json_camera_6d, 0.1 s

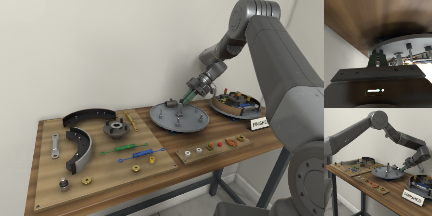R 102 -29 876, -69 72 -1, 45 42 -79, 8. Base. Camera 386, 9 -90 -43
{"arm": {"position": [0.102, -0.029, 0.876], "rotation": [0.565, 0.551, 0.614, 0.447, 0.421, -0.789], "gripper": 0.008}, "base": [0.000, 0.000, 0.000]}

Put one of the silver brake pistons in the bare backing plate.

{"arm": {"position": [0.097, -0.029, 0.873], "rotation": [0.565, 0.551, 0.614, 0.447, 0.421, -0.789], "gripper": 0.000}, "base": [0.000, 0.000, 0.000]}
